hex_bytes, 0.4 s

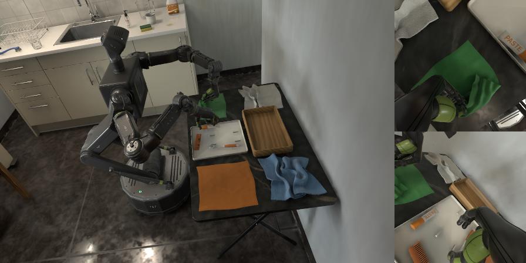R -85 919 1072, 0 100 -1, 94 0 34, 56, tips 15 11 125, 24 82 125, 6 82 125, -10 40 66, -21 39 59. L -96 968 1357, -77 63 0, -63 -77 -1, 0, tips 14 -40 125, 21 -50 126, 4 -50 125, -12 -47 122, -27 -49 109. Base. Camera 1029, -10 66 74, 99 15 0

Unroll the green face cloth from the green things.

8008008008008008006BD8008008008008008008008008008008008008008008007E794682FB20806807FFF800800800800800800800800800800800800800800800800800800
